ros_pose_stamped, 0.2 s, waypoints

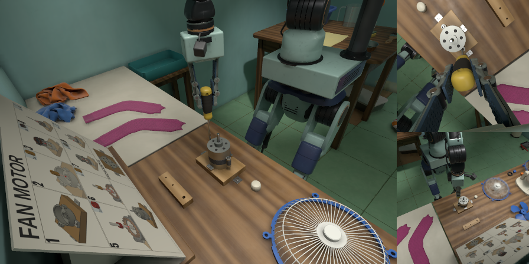R 430 -48 1004, 2 2 -100, 88 -47 1, 31. Base. Camera 789 385 1338, -46 -63 -63, -76 65 -10
pose: {position: {x: 0.4301, y: -0.0480, z: 1.0044}, orientation: {x: -0.857, y: -0.515, z: -0.016, w: 0.003}}
gripper: {position: 0.0305}
base: {forward: 0.0000, left: 0.0000, turn_left: 0.000}

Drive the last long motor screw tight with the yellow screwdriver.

pose: {position: {x: 0.4301, y: -0.0480, z: 1.0024}, orientation: {x: -0.960, y: -0.280, z: -0.016, w: -0.001}}
gripper: {position: 0.0203}
base: {forward: 0.0001, left: -0.0005, turn_left: 0.000}
